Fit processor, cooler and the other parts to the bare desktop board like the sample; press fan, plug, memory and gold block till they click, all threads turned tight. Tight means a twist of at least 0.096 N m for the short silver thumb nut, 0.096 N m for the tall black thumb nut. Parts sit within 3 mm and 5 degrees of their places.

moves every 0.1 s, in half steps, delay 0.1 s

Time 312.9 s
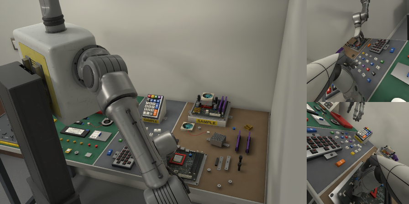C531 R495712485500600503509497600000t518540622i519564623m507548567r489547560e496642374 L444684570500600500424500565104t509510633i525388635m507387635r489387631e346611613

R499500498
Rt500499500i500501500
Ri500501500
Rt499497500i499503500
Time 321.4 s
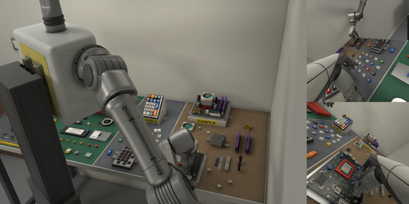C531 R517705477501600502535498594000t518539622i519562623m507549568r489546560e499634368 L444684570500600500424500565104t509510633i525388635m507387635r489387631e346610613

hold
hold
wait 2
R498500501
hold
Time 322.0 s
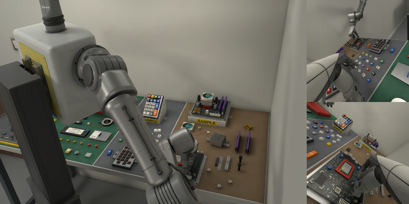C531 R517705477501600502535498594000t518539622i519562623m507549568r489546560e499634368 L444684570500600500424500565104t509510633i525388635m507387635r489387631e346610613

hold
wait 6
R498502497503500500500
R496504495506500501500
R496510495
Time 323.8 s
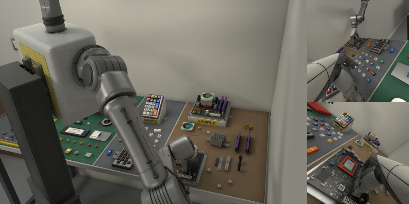C531 R517712477500600504535496594000t518539622i519562623m507549568r489546560e495637369 L444684570500600500424500565104t509510633i525388635m507387635r489387631e346610613

R499500498
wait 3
Rt500503499i500497499
Rt500501500i500499500
Rt500499500i500501500
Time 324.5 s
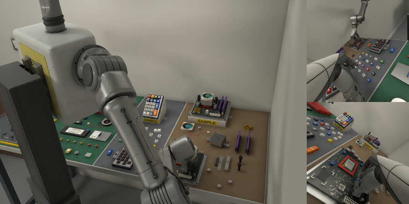C531 R517712477501600504535496594000t518539622i519562623m507549568r489546560e495637369 L444684570500600500424500565104t509510633i525388635m507387635r489387631e346610613

hold
Rt500499500i500501500
Rt500499500i500501500
Rt500497500i500503500
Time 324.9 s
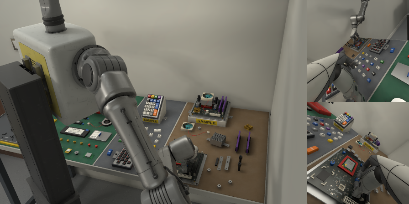C531 R517712477501600504535496594003t518537622i519564624m507549568r489546560e495637369 L444684570500600500424500565104t509510633i525388635m507387635r489387631e346610613

hold
Rt500499500m500499502r500499502
Rt500499500m500498507r500499506
R503490500500506500500m500498508r500499506e504498499
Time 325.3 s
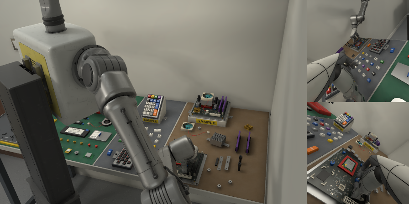C531 R517712477501600504535496594006t517535622i519567624m507549568r489546560e495637369 L444684570500600500424500565104t509510633i525388635m507387635r489387631e346610613

R511472502500514500500m500499508r500499506e502498499
R532460504500534500500m499500505r500499505
R558460505500560500500m499501503r500499504
R577470508500582500500m500501502r500499503
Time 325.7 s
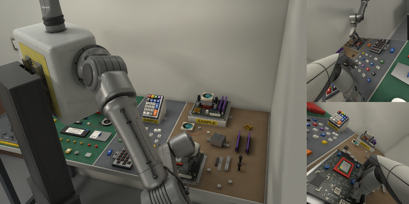C531 R520708478501600504545496589006t517534622i519567624m507546578r489544568e494638369 L444684570500600500424500565104t509510633i525388635m507387635r489387631e346610613

R591484510497596500500i499500500
R597496511497600500500m500500501e458610615
R598502513496602498500e476600634
R593508512496598498500e491584645
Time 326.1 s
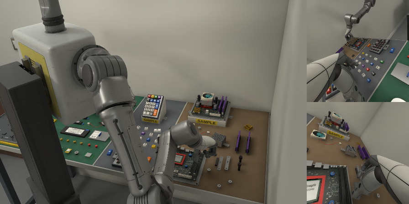C531 R541704480501600503592498538007t517534622i518567624m507547580r489543571e483661390 L444684570501600500424500565104t509510633i525388635m507387635r489387631e346611613

R587512511497592500500e504564645
R575512507497580500500e514544631
R559512506497564500500e520526609
R538512505497544500500
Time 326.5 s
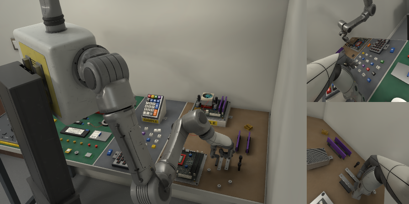C531 R556706482501600501599499484007t517534622i518567624m507547580r489543571e483670411 L444684570500600500424500565104t509510633i525388635m507387635r489387631e346610613

R518510501
R504508499499506498500
R500504497
R500502497
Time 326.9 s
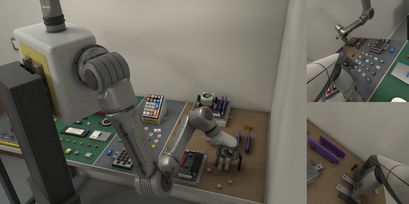C531 R561709482501600499594498465007t517534622i518567624m507547580r489543571e485672420 L444684570501600500424500565104t509510633i525388635m507387635r489387631e345610613

hold
R500500500
hold
hold
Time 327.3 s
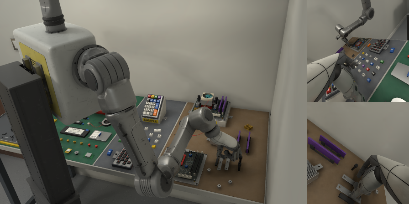C531 R561709482502600499594498465007t517534622i518567624m507547580r489543571e485672420 L444684570500600500424500565104t509510633i525388635m507387635r489387631e346610613

hold
hold
hold
R499500496
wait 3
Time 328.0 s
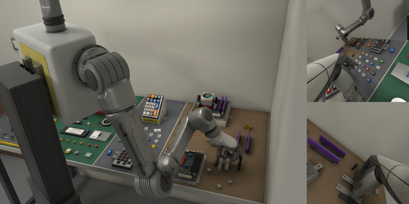C531 R561709482502600499594498465007t517534622i518567624m507547580r489543571e485672420 L444684570501600500424500565104t509510633i525388635m507387635r489387631e346610613

R500506497
R499512496
R498518497
R499518498
R499514498
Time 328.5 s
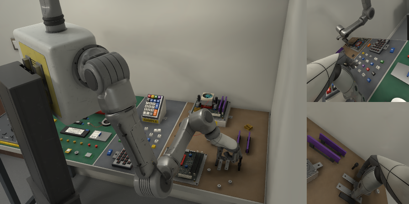C531 R561711482502600499594498465007t517534622i518567624m507547580r489543571e484672420 L444684570501600500424500565104t509510633i525388635m507387635r489387631e346610613

R499510498
hold
hold
hold
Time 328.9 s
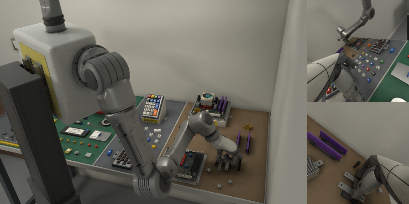C531 R561714482502600499594498465007t517534622i518567624m507547580r489543571e484672420 L444684570501600500424500565104t509510633i525388635m507387635r489387631e346610613

Rt500503500i500496500
Rt501504500i501495500
Rt501504500i501495500
Rt501504500i501494500
Rt501504500i501495500
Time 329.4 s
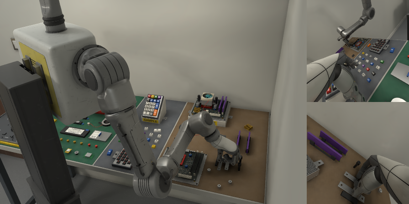C531 R561714482502600499594498465001t518538622i519563624m507547580r489543571e484672420 L444684570501600500424500565104t509510633i525388635m507387635r489387631e346610613

Rt500501500i500498499
Rt500504498i500495497m500500499r500500499
Rt501508497i501492495m500500496r500500497
R500498497t501509496i502491495
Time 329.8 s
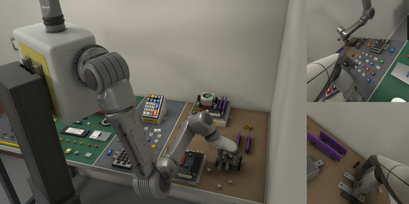C531 R561714482502600499594498465000t518538623i519562624m507547580r489543571e484672420 L444684570501600500424500565104t509510633i525388635m507387635r489387631e346610613

R500494497t501510496m500500497r500500497
R499490498t501509496m500500497r500500497
R499486498t501509497m500500497r500500497
R494482499t501509497m500500497r500500497
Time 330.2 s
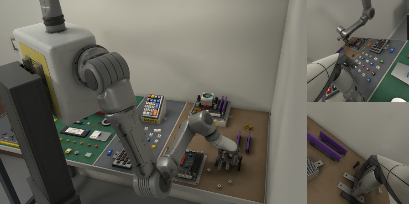C531 R561713482502600499594498465000t518538622i520562624m507547575r489543567e484672420 L444684570501600500424500565104t509510633i525388635m507387635r489387631e346610613

R487476499t501509497m500500497r500501497
R472470503
R456468507m500500497r500501497e486504501
R440466509e477506502
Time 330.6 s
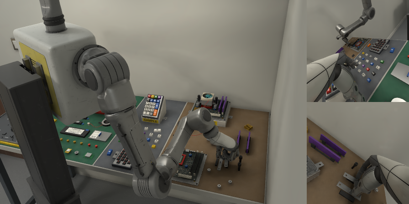C531 R559709482502600499594498465000t518538622i520562624m507547571r489544563e483672420 L444684570500600500424500565104t509510633i525388635m507387635r489387631e346610613

R429464512e469510505
R422466512m500501498r500502499e464510509
R419472514e461510508
R417482516500500500500e457508509
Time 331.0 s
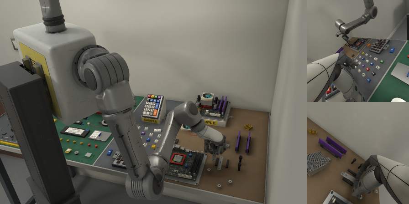C531 R543701485502600500594498465000t518538622i520561624m507548568r489546560e474674421 L444684570500600500424500565104t509510633i525388635m507387635r489387631e346610613

R416490514e454508509
R415498512e451508508
R415502512e450506506
R422504512e453504507
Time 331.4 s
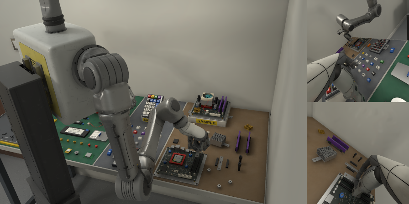C531 R528699488503600499594497465000t518538622i520561624m507548568r489547560e467676421 L444684570500600500424501565104t509510633i525388635m507387635r489387631e346611613

R431506511e458502506
R438508510e462502505
R440510509e464500504
R441510508e465500503
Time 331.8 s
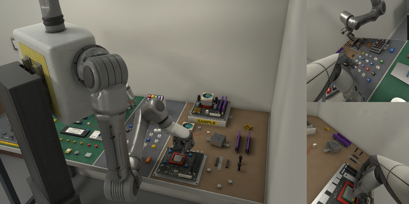C531 R513700491503600499594497465000t518538622i520561624m507548568r489547560e457676422 L443684570501600500424501565104t509510633i525388635m507387635r489387631e346610613

R443512507e466498500
R446512507e467498502
R455512506e472498503
R468510504
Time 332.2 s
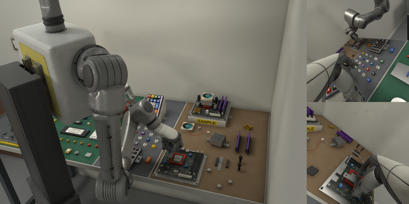C531 R502703493503600499594497465000t518538622i520561624m507548568r489547560e450676422 L444684570501600500424501565104t509510633i525388635m507387635r489387631e346610613

R486510501
R496508498
R500506497
hold
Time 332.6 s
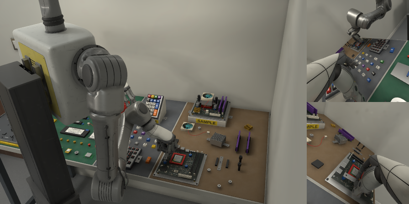C531 R498705494502600499594497465000t518538622i520561624m507548568r489547560e447676421 L443684570501600500424501565104t509510633i525388635m507387635r489387631e346611613

R500500497
hold
hold
R501502494502510503500
R501504494504518505500
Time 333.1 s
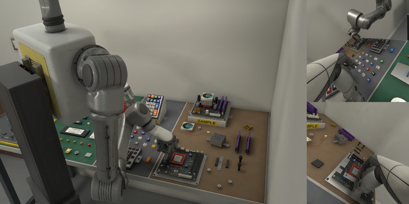C531 R498705494502600499594498465000t518538622i520561624m507548568r489547560e447676421 L444684570501600500424501565104t509510633i525388635m507387635r489387631e346611613

R499508496502516503500
R499512496
R499516496
R500514497
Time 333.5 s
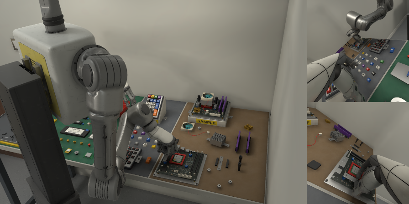C531 R498708493500600501590500457000t518538622i520561624m507548568r489547560e444676424 L443684570501600500424501565104t509510633i525388635m507387635r489387631e346611613

R500510497
hold
hold
R500502497t503510496m500501500
hold
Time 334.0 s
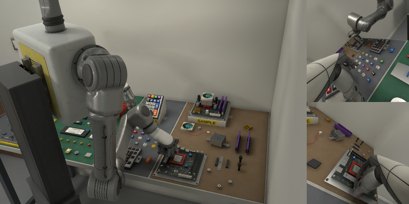C531 R498709493500600501590500457001t518538622i520561624m507549568r489547560e444676423 L443684570501600500424501565104t509510633i525388635m507387635r489387631e346611613

hold
Rt501505498i500496498
Rt500500501i500499500m500499500
Rt500499500i500501500
hold
Rt500498499i500502500
Rt500498500i500502500
Rt499498500i499504500m500500503r500499503
Rm500499506r500498506
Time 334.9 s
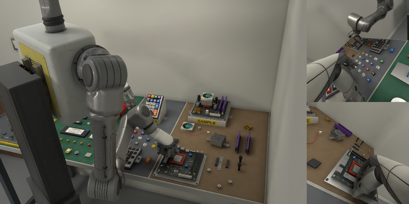C531 R498710493500600501590500457004t517536622i520564624m507548568r489547560e444676423 L444684570501600500424501565104t509510633i525388635m507387635r489387631e346611613

R503486498503498500500m500498508r500497507
R508466497503492500500m500499508r500498506e518502497
R534462492500470500500m500500506r500499505e553500471
R577478486499436498500m500500502e604488422
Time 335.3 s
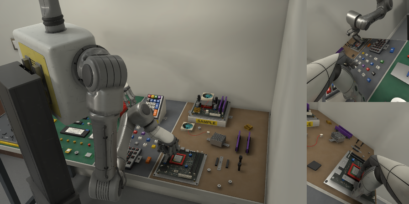C531 R499705493500600502592501461005t517535622i519567624m507546577r490543569e445676423 L443684570501600500424501565104t509510633i525388635m507387635r489387631e346611613

R614492479499406498500i499500500m500501502e648466377
R631498476499392498500e675434356
R636498476502388499500e686400355
R634496480503386498500e688364368 Le504492505
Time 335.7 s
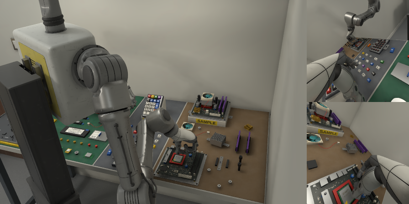C531 R522704490500600499597500525006t517535622i518567624m507547580r489543571e472670402 L444684569501600500424501565104t509510633i525388635m507387635r489387631e346611613

R627500481504390499500e681342395
R619506480504398499500e666332436
R600516481504416499500
R575522485504440499500
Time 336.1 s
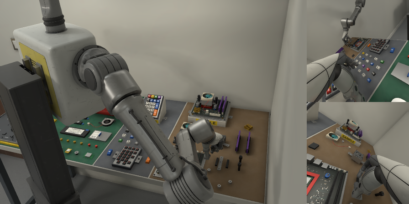C531 R547706486501600500554499584006t517535622i518567624m507547580r489543571e509640382 L444684570500600500424500565104t509510633i525388635m507387635r489387631e346610614

R546524489503464500500
R520518493
R503510498
hold
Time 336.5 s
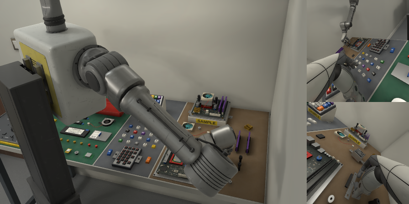C531 R555711485501600501534499594006t517535622i518567624m507547580r489543571e523626383 L444684570500600500424500565104t509510633i525388635m507387635r489387631e346610614

R499500498
R500500500
hold
R497500500
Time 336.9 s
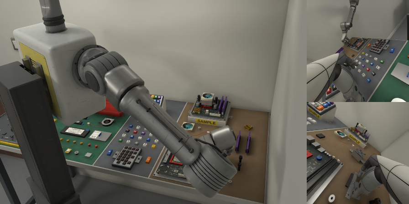C531 R555711485501600501534498594006t517535622i518567624m507547580r489543571e522627383 L444684569500600500424500565104t509510633i525388635m507387635r489387631e346610614

hold
hold
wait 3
R498498501
hold
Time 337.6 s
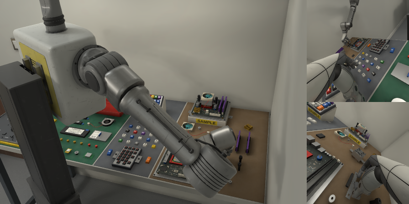C531 R555711485501600501534498594006t517535622i518567624m507547580r489543571e522627383 L444684569500600500424500565104t509510633i525388635m507387635r489387631e346610614

hold
hold
R497506500503500500500
R499512498
R499516498
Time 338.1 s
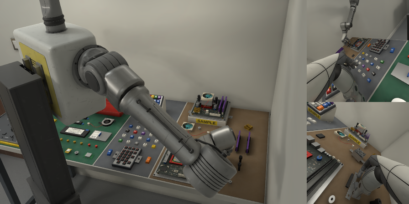C531 R555712485501600502534498594006t517535622i518567624m507547580r489543571e522627383 L444684569500600500424500565104t509510633i525388635m507387635r489387631e346610614

R499516498
R497514500
R499510498
hold
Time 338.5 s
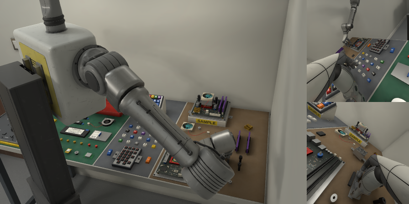C531 R555715485500600503534497594006t517535622i518567624m507547580r489543571e521629384 L444684569500600500424500565104t509510633i525388635m507387635r489387631e346610614

hold
Rt500502500i500498500
Rt501505500i501495500
hold
Rt501505500i501495500
